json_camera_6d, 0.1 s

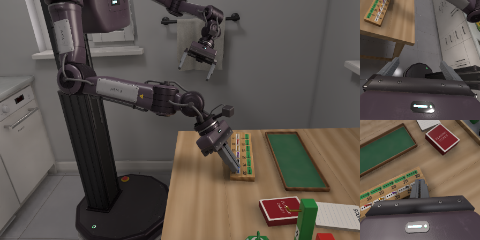R 150 127 761, 56 82 6, -52 40 -76, 3. L 58 -195 1120, -37 87 -32, -92 -39 0, 110. Camera 489, -6 -90 -44
{"right": {"position": [0.150, 0.127, 0.761], "rotation": [0.646, -0.396, -0.653, -0.516, 0.404, -0.755], "gripper": 0.003}, "left": {"position": [0.058, -0.195, 1.120], "rotation": [0.127, -0.295, -0.947, -0.922, -0.388, -0.003], "gripper": 0.110}}

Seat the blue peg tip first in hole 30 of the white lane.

{"right": {"position": [0.150, 0.125, 0.761], "rotation": [0.652, -0.388, -0.652, -0.516, 0.404, -0.756], "gripper": 0.000}, "left": {"position": [0.058, -0.195, 1.120], "rotation": [0.126, -0.295, -0.947, -0.922, -0.386, -0.002], "gripper": 0.110}}
